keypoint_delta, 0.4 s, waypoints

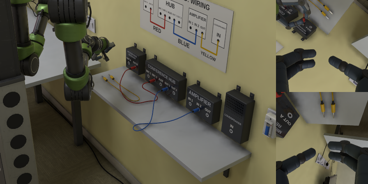R -166 911 1948, 3 70 71, -86 38 -34, 23, tips 0 -21 129, 12 20 131, -12 20 131. L -296 814 2016, 72 66 23, -66 53 54, 24, tips 0 22 129, 12 -20 131, -12 -20 131. Base. Camera 1070, 1 50 86, 100 -1 0

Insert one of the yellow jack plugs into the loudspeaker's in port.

R510534547496564423488547407t500500500i500500500m500500500 L499500500t500500500i500500500m500501500 B500500500
